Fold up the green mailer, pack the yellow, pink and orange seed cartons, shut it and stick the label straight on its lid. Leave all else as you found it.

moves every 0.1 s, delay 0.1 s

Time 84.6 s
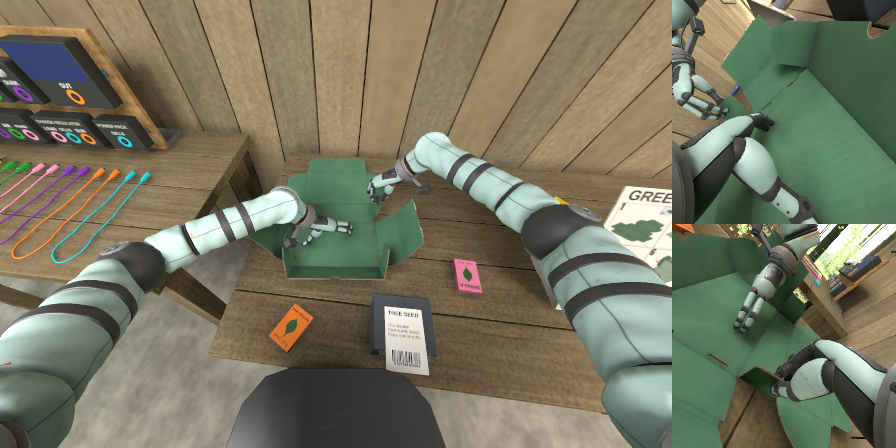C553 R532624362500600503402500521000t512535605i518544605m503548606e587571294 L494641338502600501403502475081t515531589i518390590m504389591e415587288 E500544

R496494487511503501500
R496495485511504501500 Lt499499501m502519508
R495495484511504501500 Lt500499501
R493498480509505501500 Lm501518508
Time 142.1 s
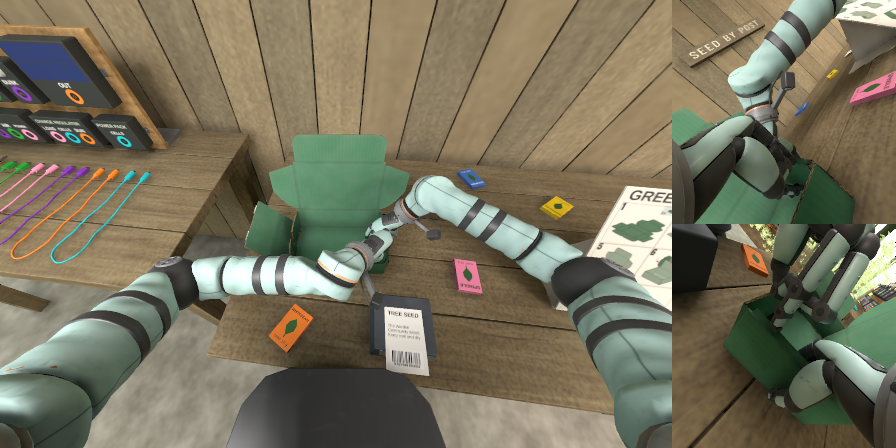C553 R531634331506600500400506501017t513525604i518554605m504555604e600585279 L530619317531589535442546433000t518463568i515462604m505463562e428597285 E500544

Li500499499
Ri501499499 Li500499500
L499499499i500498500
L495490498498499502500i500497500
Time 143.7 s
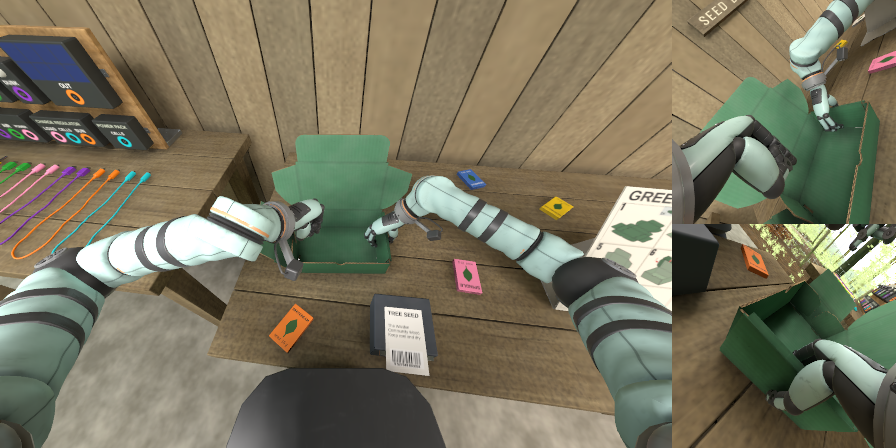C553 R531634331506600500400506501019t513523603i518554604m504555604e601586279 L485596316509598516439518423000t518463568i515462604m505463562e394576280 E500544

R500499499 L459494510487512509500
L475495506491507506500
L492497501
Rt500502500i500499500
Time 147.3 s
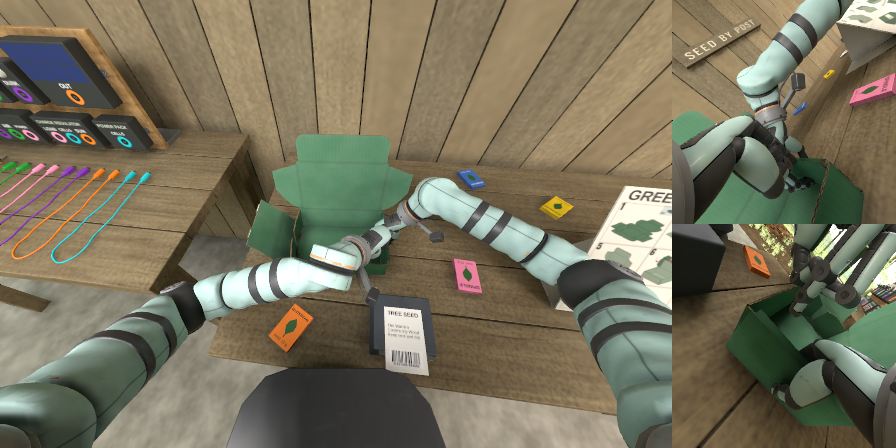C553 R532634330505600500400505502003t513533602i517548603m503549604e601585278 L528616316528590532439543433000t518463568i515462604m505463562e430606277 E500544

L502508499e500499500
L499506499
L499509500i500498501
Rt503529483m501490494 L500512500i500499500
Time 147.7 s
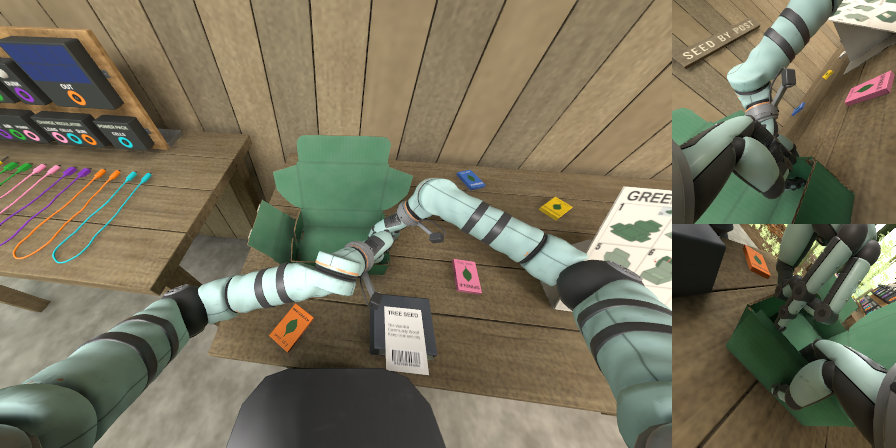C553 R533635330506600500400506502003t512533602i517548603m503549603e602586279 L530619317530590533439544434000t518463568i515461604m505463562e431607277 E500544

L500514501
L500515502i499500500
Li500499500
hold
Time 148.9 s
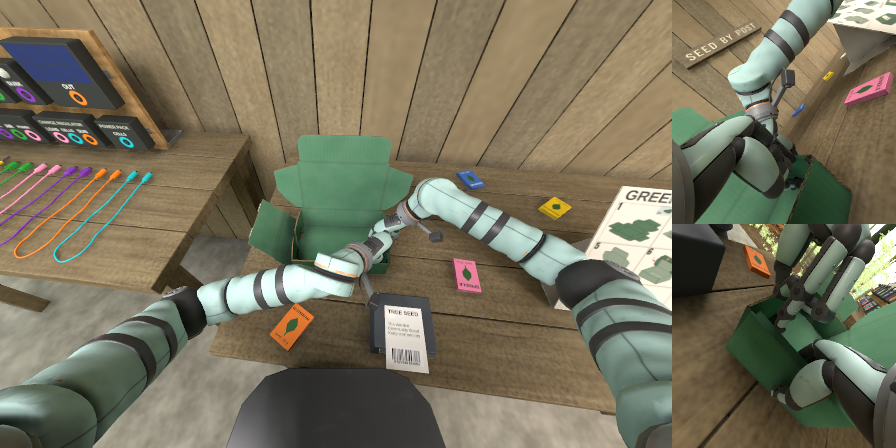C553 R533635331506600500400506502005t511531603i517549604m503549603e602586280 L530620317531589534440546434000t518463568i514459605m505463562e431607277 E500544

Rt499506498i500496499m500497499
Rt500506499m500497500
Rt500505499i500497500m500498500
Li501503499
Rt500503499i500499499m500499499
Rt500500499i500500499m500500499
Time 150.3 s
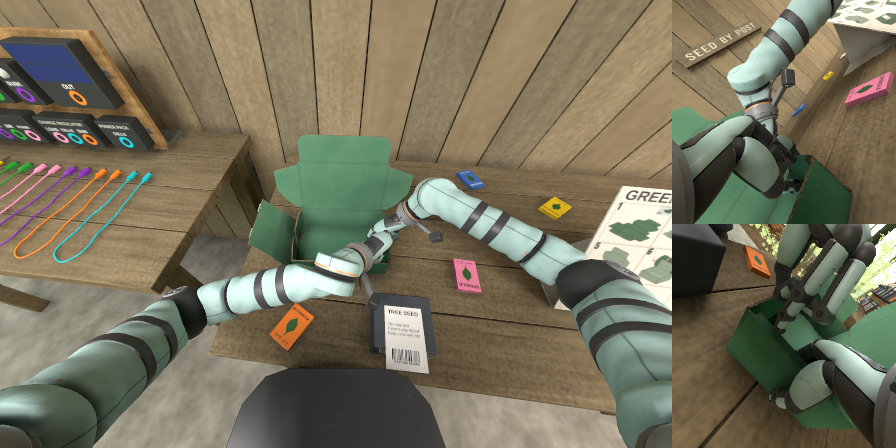C553 R533634331506600500400506502016t511525604i518553604m503553604e602586280 L530620317531589534440546434000t518463568i514459605m505463562e431607277 E500544

Rm500502501
Li500502498
hold
Li500502499
Li500501499
Li500501499
Li500500499
Li500500499
Li500500499
R501500502 Li500500499
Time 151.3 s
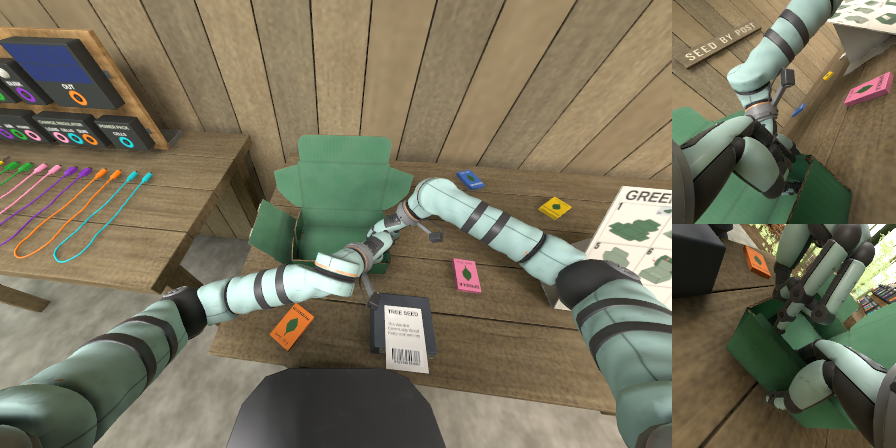C553 R533634331506600500400506502021t513522605i518556605m503556605e602586280 L530620317531589534440546434000t518463568i514459605m505463562e431607277 E500544

Li500499499
Li500499499
hold
Li500499499
R500497501500500501500 Li500499500
R501485502500501503500
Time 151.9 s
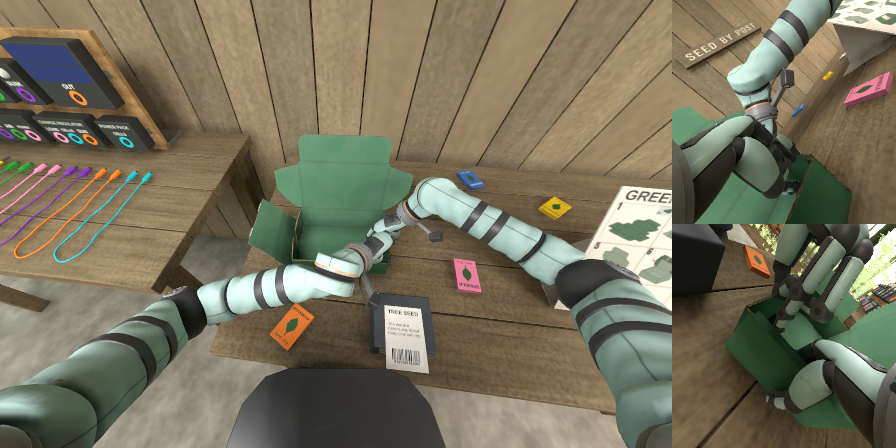C553 R533634331506600500400506502021t513522605i518556605m503556605e602586280 L530620317531589533440546434000t518463568i514458605m505463562e431607277 E500544

R502473504500502505500 Li500498500
R503469507500503508500 Li500498500
R503470509500504512500 Li500498500
R503471511501504514500 Li500498500
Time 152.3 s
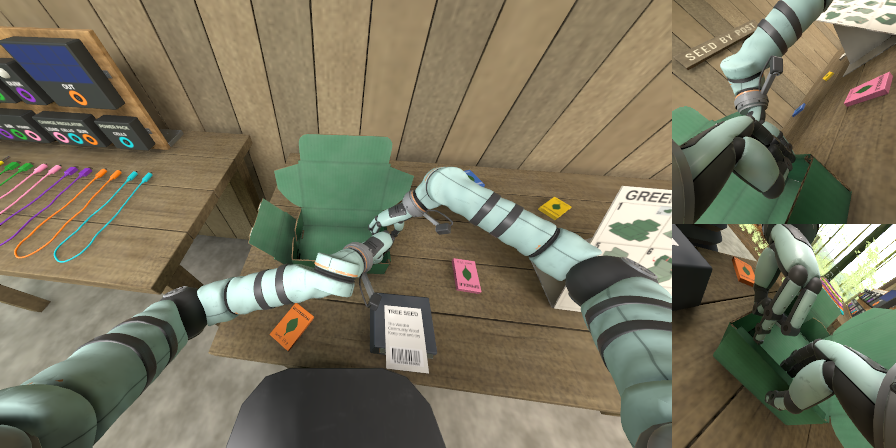C553 R533623333496600501400496505021t513522605i518556605m503556605e605582279 L530620317531589533440546434000t518463568i514458605m505463562e431607277 E500544

R503474511501503514500 Li500498500
R502485507500502509500 Li500498500
Li499498500
Li499498500
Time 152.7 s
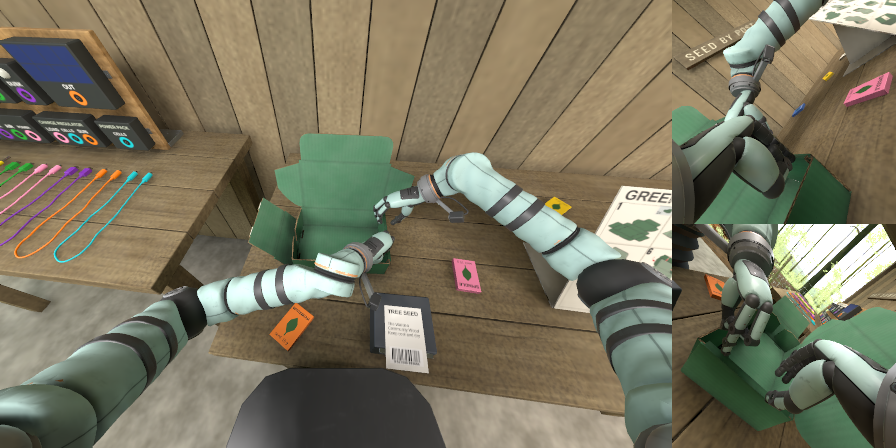C553 R533614337480598502403480509021t513522605i518556605m503556605e607582278 L530620317531589533440546435000t518463568i514457605m505463562e431607277 E500544

Li499498500
Li500498500
Li500498500
Li500498500
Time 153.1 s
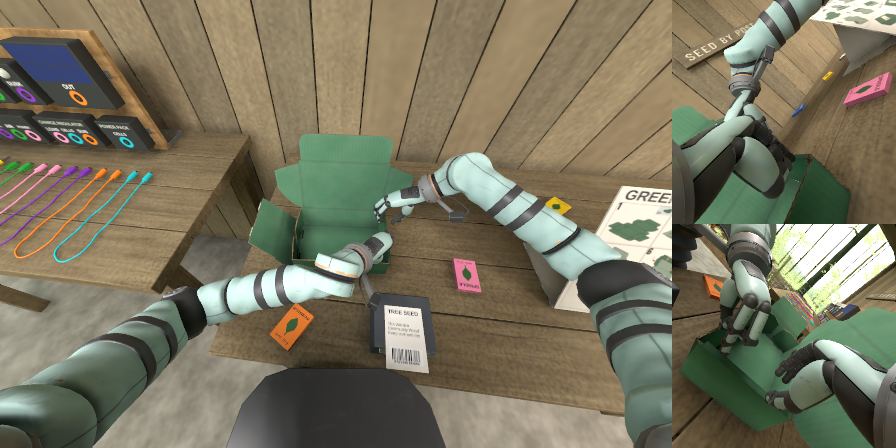C553 R533614337480598502403480509021t513522605i518556605m503556605e607582278 L530620317531589533440546435000t518463568i514457605m505463562e431607277 E500544

Li500498500
R500500501 Li499498500
Li499498500
Li499498500
Li500498500
Rt504501500i500504501m500501500 Li500498500
Rt524512498i501520501m500511503 Li500498500
Rt539528487i502541494m500530503 Li499498500
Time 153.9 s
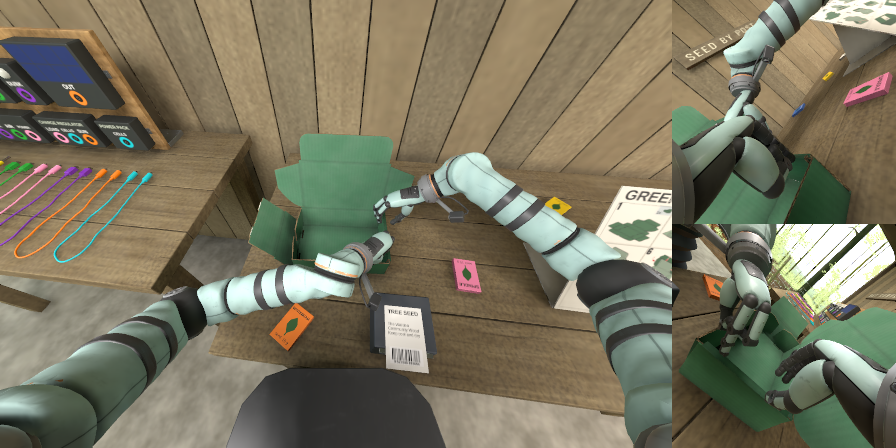C553 R533614337480598502403480509023t518524605i518561606m503559606e607582278 L530620317531589533440546435000t518463568i514457605m505463562e431607277 E500544

Rt540543474i503551483m500555493 Li499498500
Rt520550463i504545476m500557482 Li499498500
Rt499543466m500539482 Li499498500
Ri501512489 Li500498500
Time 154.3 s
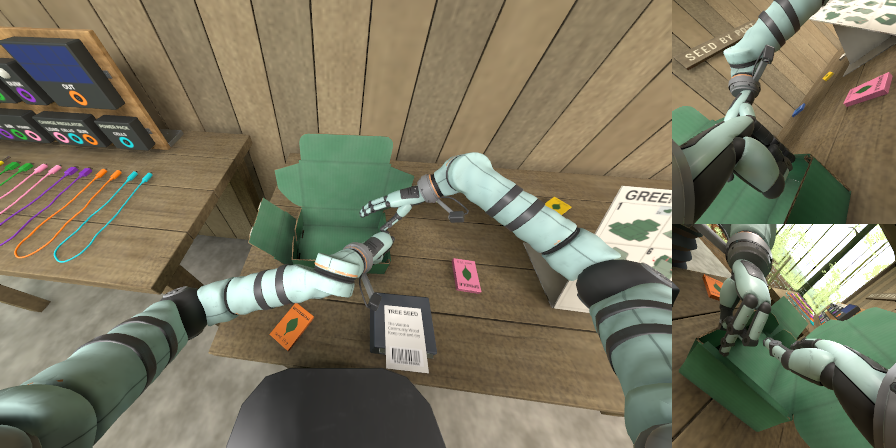C553 R533614337480598502403480509030t558575571i522615586m503619595e607582278 L530620317531589533440546435000t518463568i514457605m505463562e431607277 E500544

Rt494510492i499501500m500504497 Li500498500
Rt496496504i494481516m500483510 Li500498500
Rt494483511i491453525m500443512 Li499498500
Rt485471511i494432520m501419485 Li499498500
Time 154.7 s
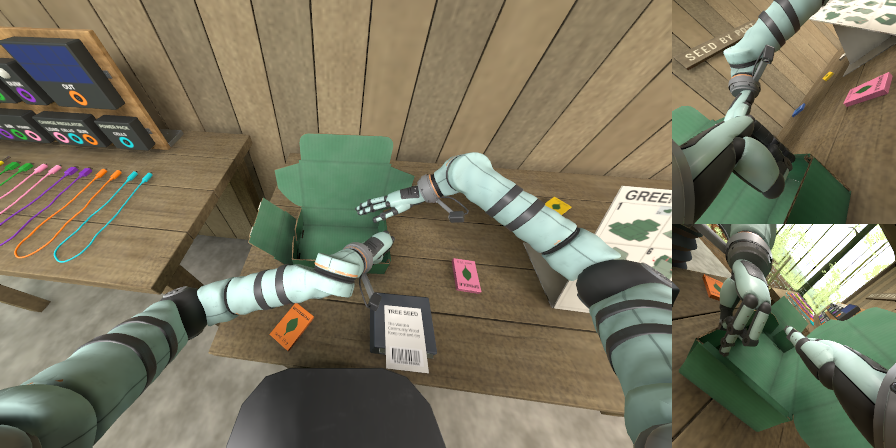C553 R533614337480598502403480509017t550583566i519610592m503614598e607582278 L530620317531589533440546435000t518463568i514457605m505463562e431607277 E500544

Rt475462503i497439507m502433463 Li499498500
Rt474466495i501463499m502466460 Li499498500
Rt482478494i500488498m501492478 Li499498500
Ri500496499m501498492 Li500498500
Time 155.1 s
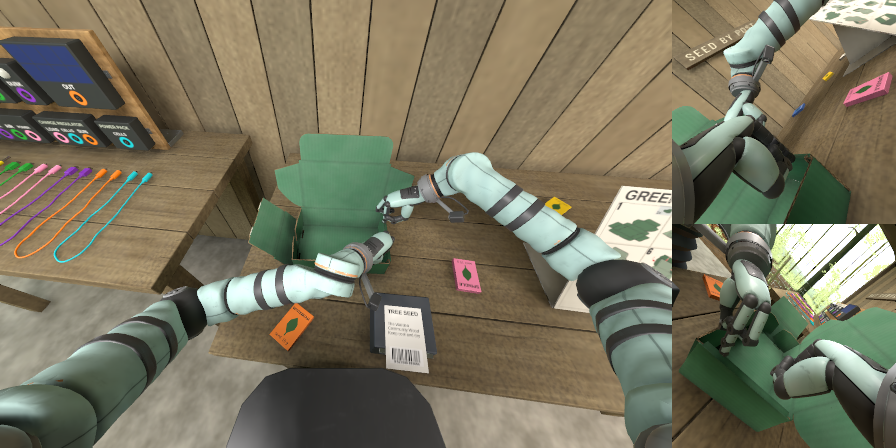C553 R533614337480598502403480509000t526545571i514543605m505537567e607582278 L530620317531589533440546435000t518463568i514457605m505463562e431607277 E500544

Rt494495498i500497499 Li500498500
R501501502500501503500t498498499i500497499 Li500498500
R501503502501501509500t499499499i500498499m500500499 Li499498500
R501504502502502513500t499499499 Li499498500
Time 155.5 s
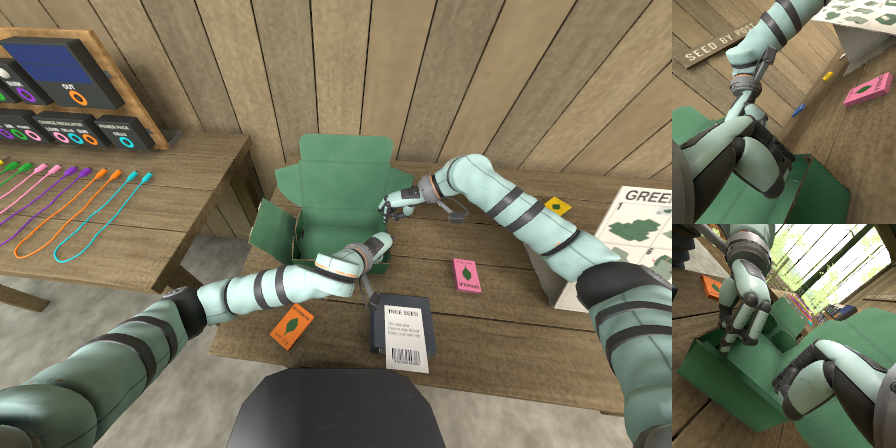C553 R533615337474596503404473510000t519538568i514541605m506536563e607585276 L530620317531589533440546435000t518463568i514457605m505463562e431607277 E500544

R502504502502502513500 Li499498500
R502506502501502511500 Li499498500
R500508502500501508500 Li500498500
R500508502500500505500 Li500498500
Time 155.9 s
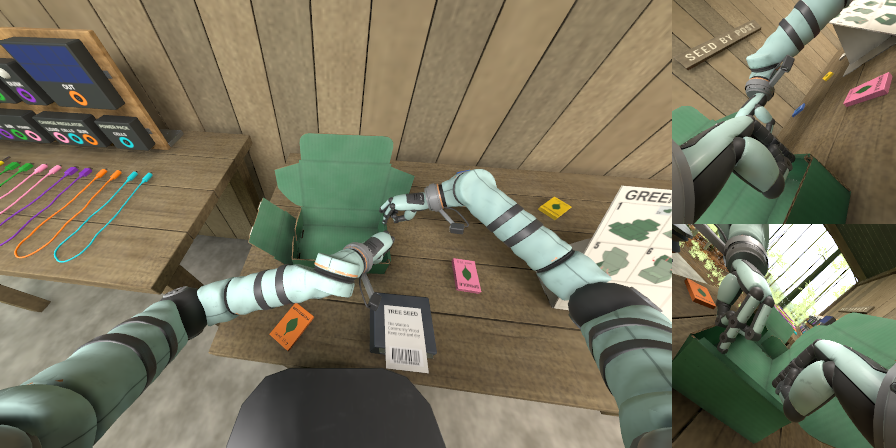C553 R533617338459591506410459512000t518537568i514540604m505536562e606590272 L530620317531589534440546435000t518463568i514457605m505463562e431607277 E500544

R500508501 Li500499500
R501507501
R501507501
R500506501i500503501
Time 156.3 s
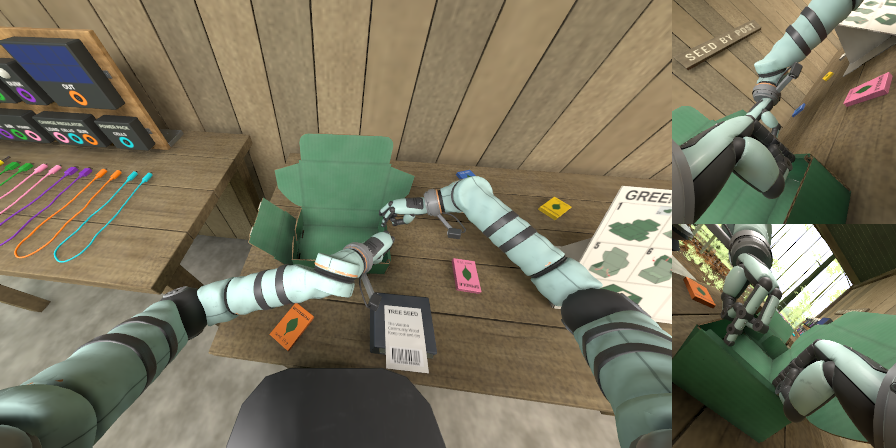C553 R533620338456590506411456512000t518537568i514541605m505536562e605593271 L530620317531589533440546435000t518463568i514457605m505463562e431607277 E500544

Ri500502501
R501501501i500497499 Li499499499
hold
Ri501495499
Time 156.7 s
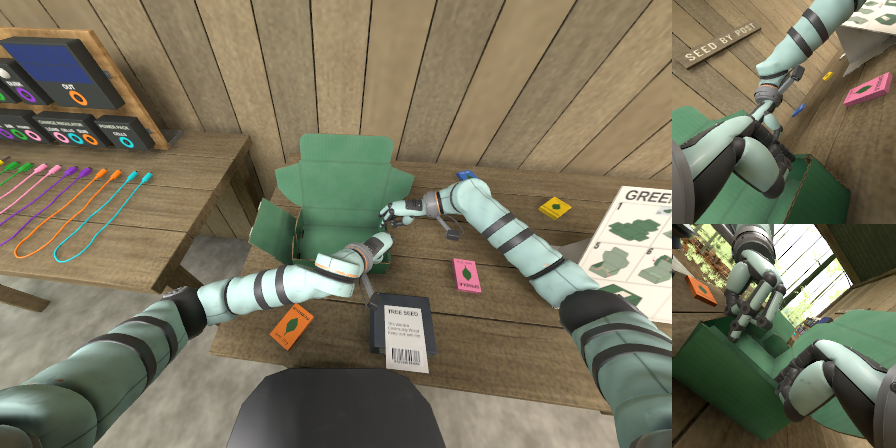C553 R533621338457590506411456512000t518537568i514543605m505536562e604594271 L530620317531589533440546435000t518463568i514457605m505463562e431607277 E500544

R501496500
R500488499500501500500
R501488499
R504496500
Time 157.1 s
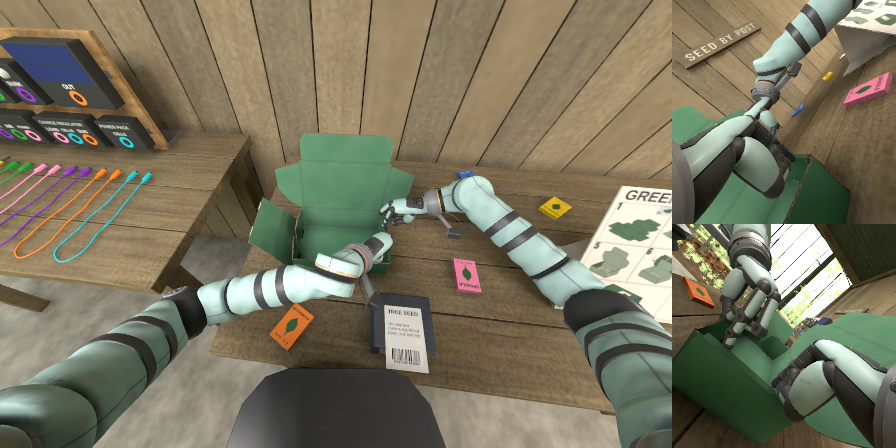C553 R533618337457590506411456512000t518537568i515539604m505536562e605593271 L530620317531589534440546435000t518463568i514457605m505463562e431607277 E500544

R505503500
R503506501
R501507501
R500507501
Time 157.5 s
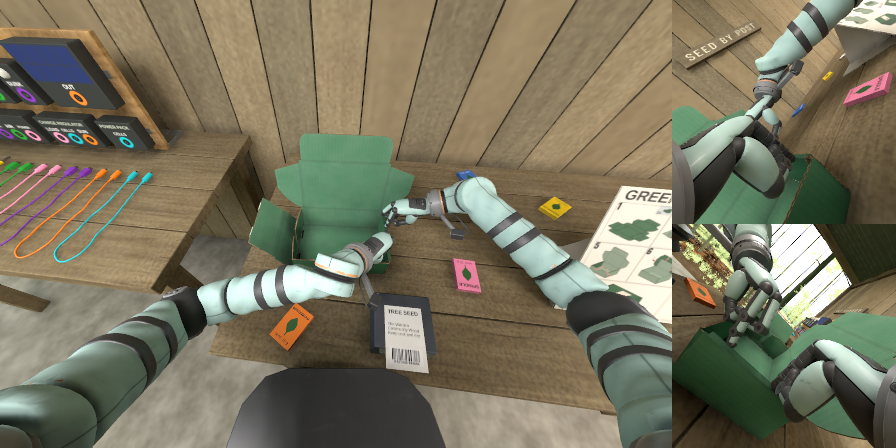C553 R534620337456590506411456512000t518537568i515538604m505536562e606594270 L530620317531589534440546435000t518463568i514457605m505463562e431607277 E500544

R500506501i499502501
R501506501 Li500499499
L501513504498500502500
Ri499501500
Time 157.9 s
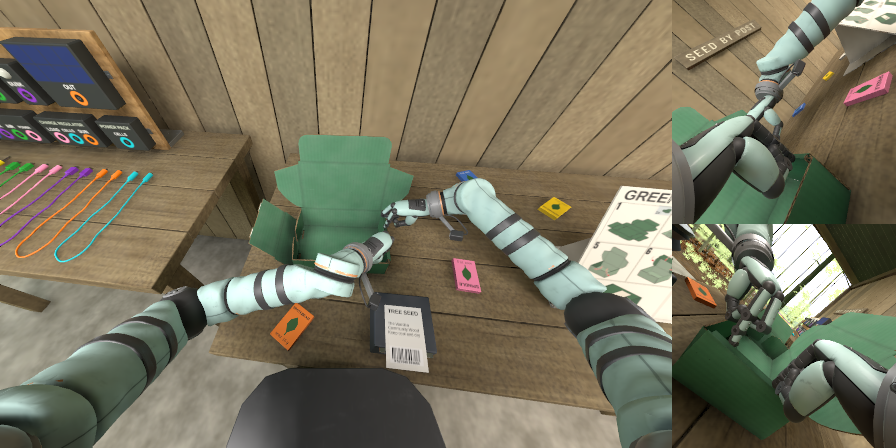C553 R534620337456590506411456512000t518537568i514540605m505536562e606594270 L530620317531589534440546435000t518463568i514457605m505463562e431607277 E500544

hold
R500506502
R500507502i499502501
R500508502i499503501
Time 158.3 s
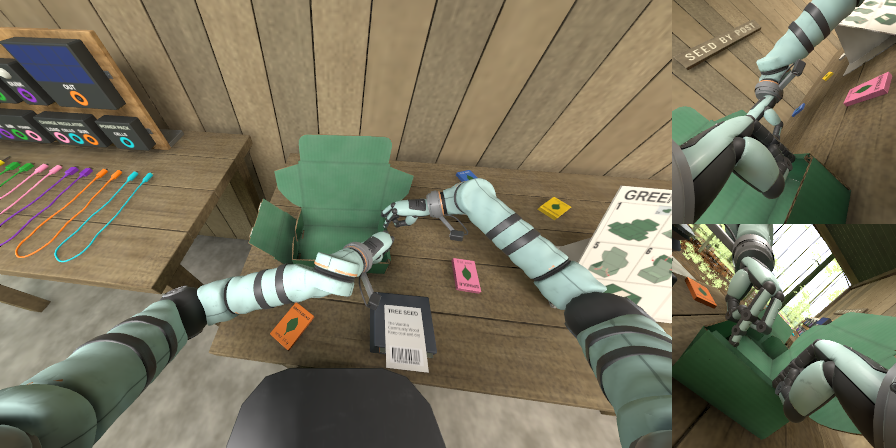C553 R534620337456590507411456512000t518537568i514540604m505536562e606594270 L530620318531589533440545435000t518463568i514457605m505463562e431607278 E500544

R500509502i499502501
R500509502i500501500
R500509502
Ri500499500
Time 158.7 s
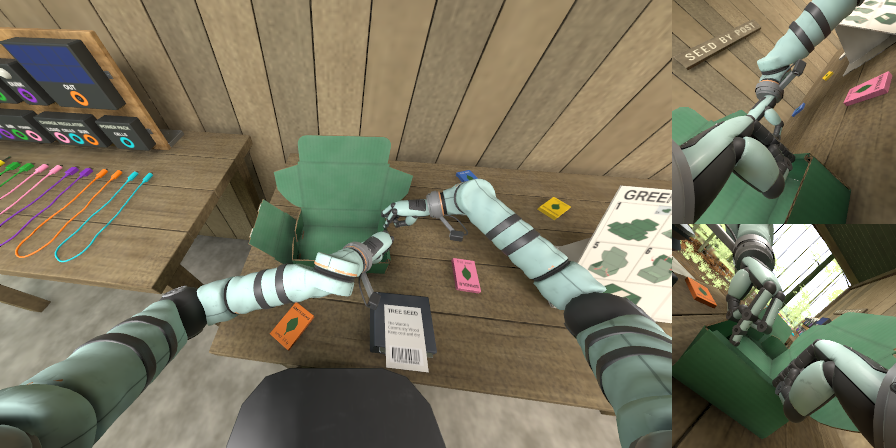C553 R534620337456590507411456512000t518537568i514541605m505536562e606594270 L530620318531589533440545435000t518463568i514457605m505463562e431607278 E500544

hold
Ri500501500
hold
hold
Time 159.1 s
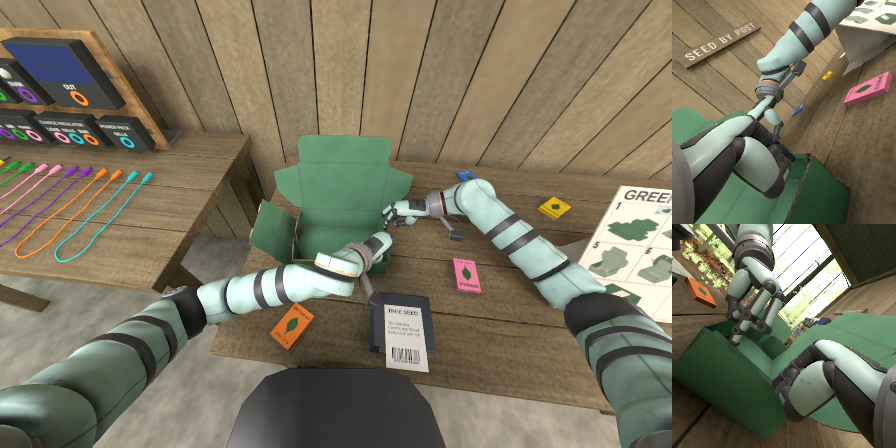C553 R534620337456590507411456512000t518537568i514541605m505536562e606594270 L530620318531589533440545435000t518463568i514457605m505463562e431607278 E500544

Ri499502501
R500507502i500499500
R500503502i499502501 L502512503
R500498502i500499500 L502512502
R500494501i500499500
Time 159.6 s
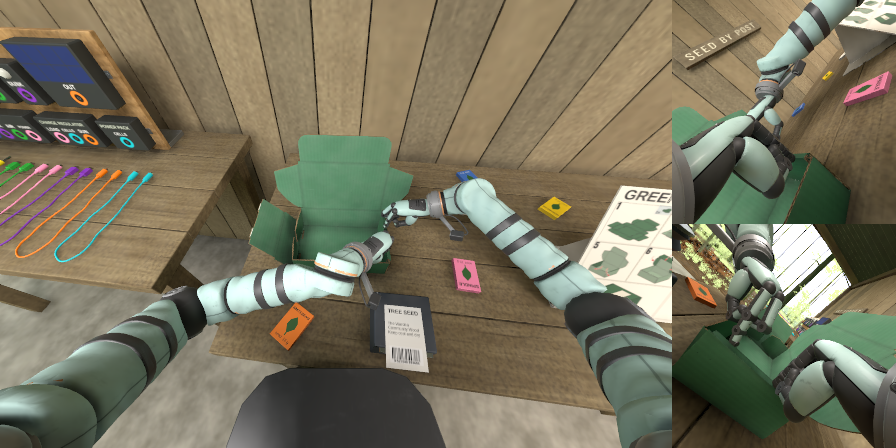C553 R534620337456590506411456512000t518537568i514541605m505536562e606594270 L530620317531589533440545434000t518463568i514457605m505463562e431607277 E500544

R499492501500499496500 Li500499499
R498492500499497490500 L500512501i500499499
R497493500498496486500 Li500499499
R497494501498496485500i500501500 Li500500499
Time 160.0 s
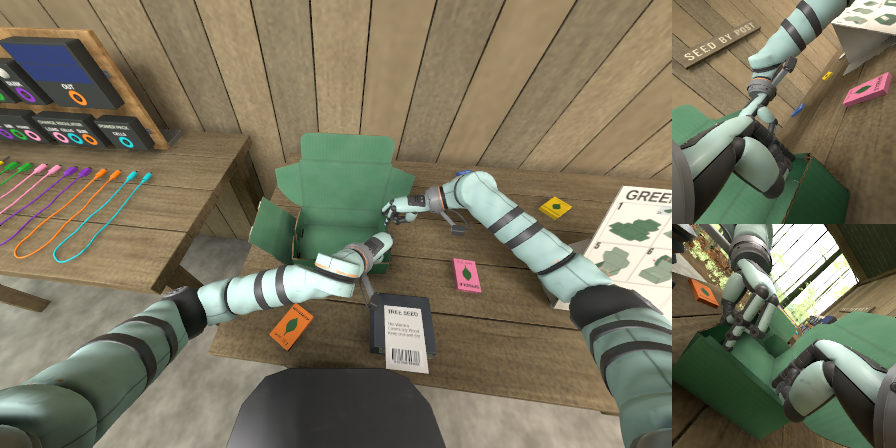C553 R534617337463593505408463511000t518537568i515539604m505536562e606590272 L530620317531589533440545434000t518463568i514456606m505463562e431607277 E500544

R497494501499496484500 L500512502i500501499
R498493500499495484500 Li500501499
R499495500499496488500 Li500501499
R500498501499499494500i500501501 Li500502499
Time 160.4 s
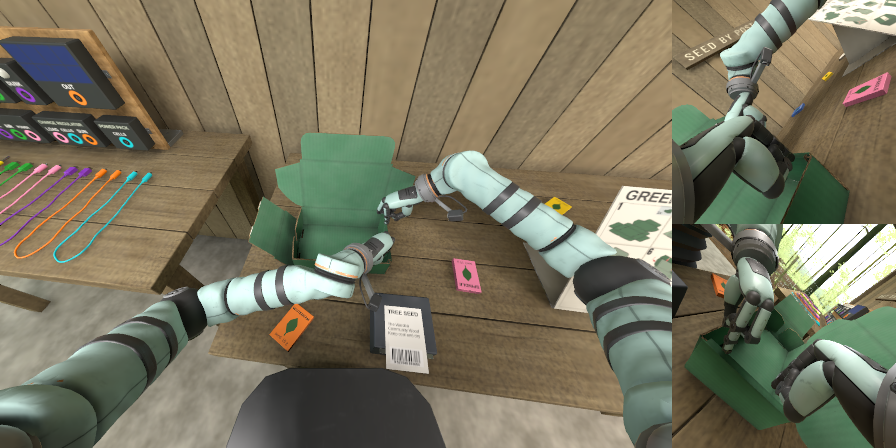C553 R533615336486599501401486505000t518537568i515538604m505536562e605580280 L530620317531589533440545434000t518463568i514456606m505463562e431608277 E500544

Li500502499
Li500502499
Ri499502501 Li500502499
Rt500501502i499504502m500500501 Li500503498
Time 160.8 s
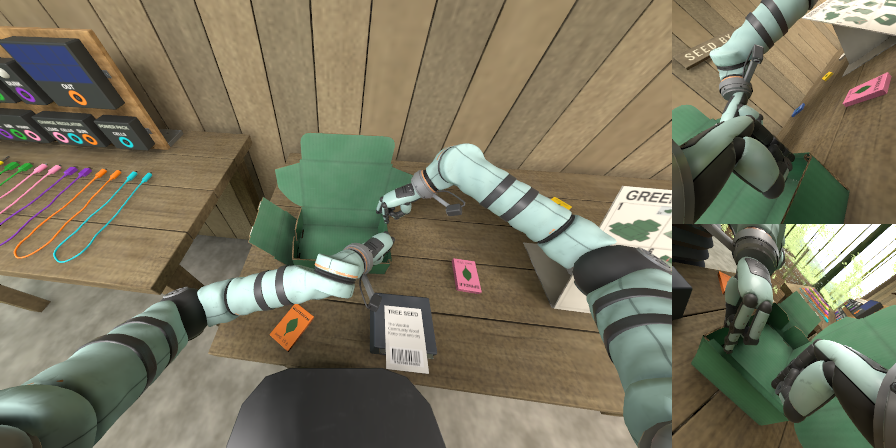C553 R533614336492600500400492504000t518537568i515539604m505536562e604578282 L530620316531589533440545434000t518463568i514456606m505463562e431608276 E500544

Rt499499515i499515504m499501510
Rt497484532i500531503m498509527
Rt496464534i501539500m498533539
Rt496455522i503535497m499550533 Li501503498
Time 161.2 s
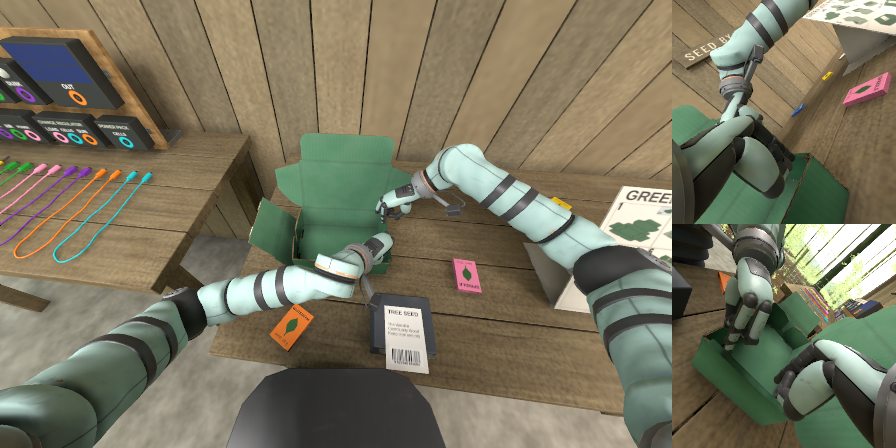C553 R533614336492600500400492504004t516532589i514558608m504539580e605579281 L530620316531589533440545434000t518463568i514456606m505463562e431608276 E500544

Rt498466508i504525496m500540518 Li501503498
Rt499480499m500525503 Li501504498
Rm500511499 Li501504498
Rm500507499 Li501504498
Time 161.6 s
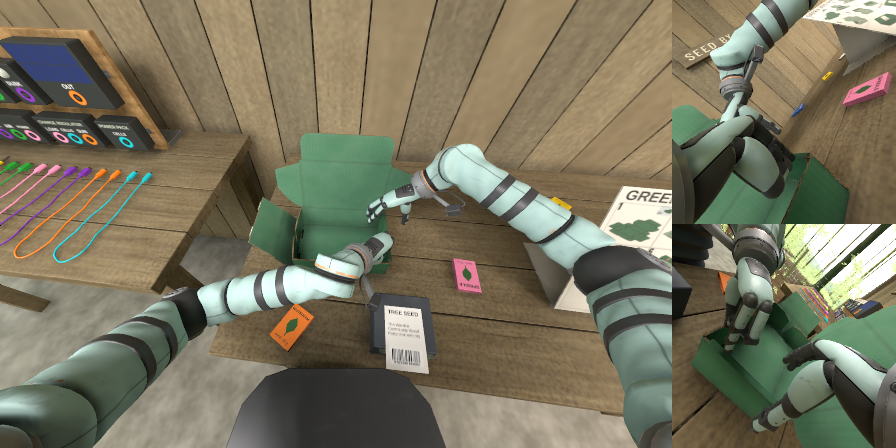C553 R533614336492600500400492504079t513493604i517586605m504583606e604579281 L530620317531589533440545434000t518463568i514456606m505463562e431608276 E500544

Li501504498
Li501504498
Li501504498
Rt500507501i500498500m500497500 Li501504498
R500502500t500513501i500492501m500491500 Li501504498
R500505500500500498500t500516501i500487501m500487500 Li501505498
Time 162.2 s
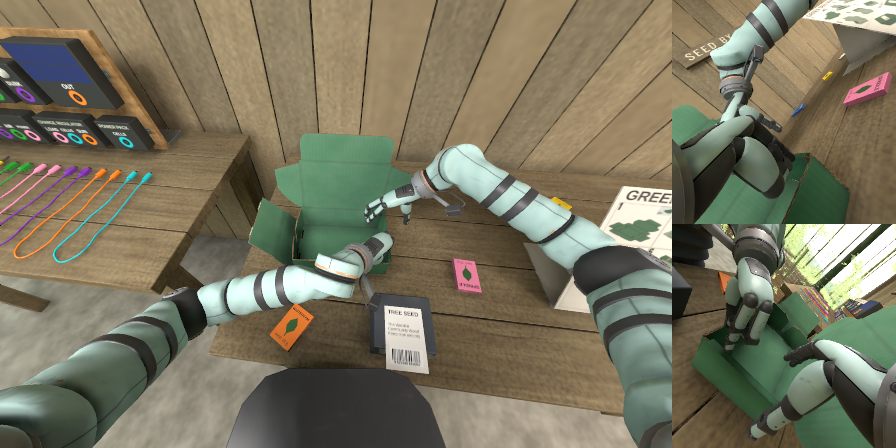C553 R533614336492600500400492504081t513493604i518587605m503588605e604579281 L530620317531589533440545434000t518463568i514456606m505463562e431608276 E500544

R500507500t500513500i500486500m500487500 Li501505498
R500507501500500498500t500513500i500488500m500488500 Li501505498
R501507501500500497500t500514500i500489500m500488500 Li501505498
R501506500t500513500i500488500m500488500 Li501505498
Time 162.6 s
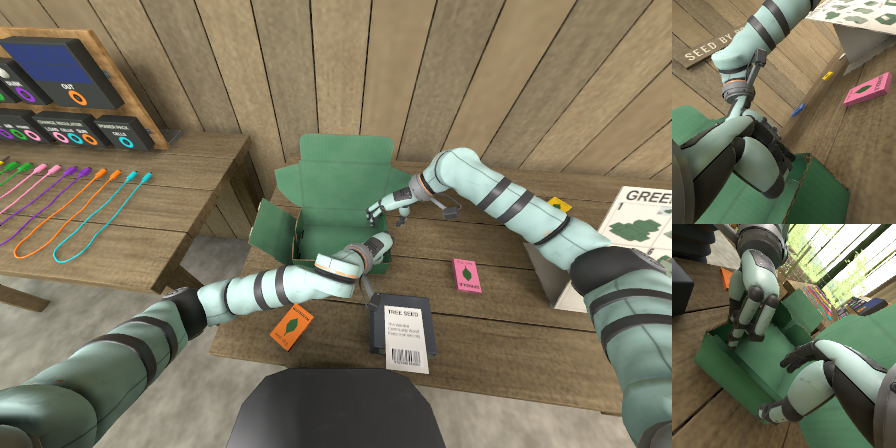C553 R533617336494600501400494504054t513507604i518573605m504575605e604579282 L530620317531589533440545434000t518463568i514457605m505463562e431608276 E500544

R500509500500500498500t500505500i500488500m500488500 Li501505498
R500512500500500498500t500503500i500495500m500493500 Li501505498
R500513500500500498500t500502500i500495500m500495500 Li501505498
R500514500500500498500t500503500m500497500 Li501505498
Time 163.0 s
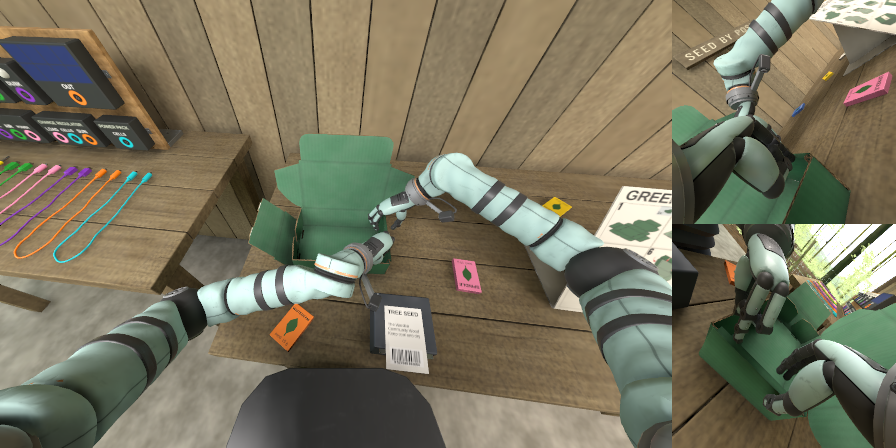C553 R533622336498600500400498504030t513518604i518560605m504561605e602581282 L530620317531589533440545434000t518463568i514457605m505463562e431607276 E500544

R501513501500500498500m500499500 Li501505498
R501512500t501515496i500489497m500495498 Li501505498
R500513500t500503500i500497500m500499500 Li501505498
R500513501t500499500i500502500 Li501505498
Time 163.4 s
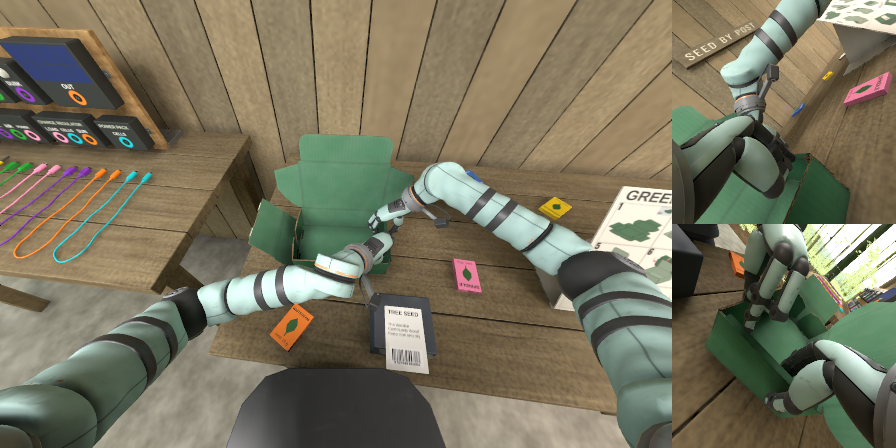C553 R533628336500600500400500504022t513522604i518556605m504558605e601583281 L530620317531589533440545434000t518463568i514457605m505463562e431607276 E500544

R501513500 Li501505498
R501512500 Li501505498
R500509501 Li501505498
R500505500 Li501505498
